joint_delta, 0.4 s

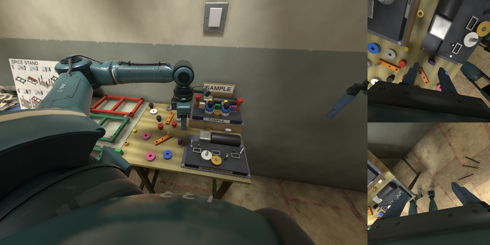R joints 105 31 -87 71 -81 104 -138, 546 -194 263, 0 0 -100, 0 -100 0, 110. L joints 93 63 -92 117 92 -90 0, 400 264 121, 0 0 -100, -81 -59 0, 49. Torso joints 348. Base. Camera 96 48 480, 59 42 -69, 58 -81 0

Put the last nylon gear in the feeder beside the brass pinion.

R502499500498501502499500 L512586483389495499264505 T498
